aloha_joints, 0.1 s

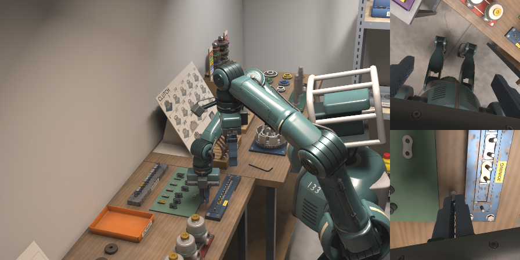R joints -44 136 30 113 -67 58 -36, 418 -268 48, 0 0 -100, -99 15 0, 4. L joints 160 10 -119 69 -24 107 -129, 348 53 441, 0 0 -100, 0 -100 0, 110. Torso joints 361. Base. Camera 448 1205 1140, -1 -88 -48, -100 4 -6
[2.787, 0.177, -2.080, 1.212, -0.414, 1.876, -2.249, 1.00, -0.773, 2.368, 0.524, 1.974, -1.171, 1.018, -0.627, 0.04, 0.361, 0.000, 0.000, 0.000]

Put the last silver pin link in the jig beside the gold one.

[2.787, 0.177, -2.080, 1.212, -0.415, 1.876, -2.249, 1.00, -0.732, 2.371, 0.480, 2.019, -1.167, 0.992, -0.413, 0.00, 0.361, 0.000, 0.000, 0.000]
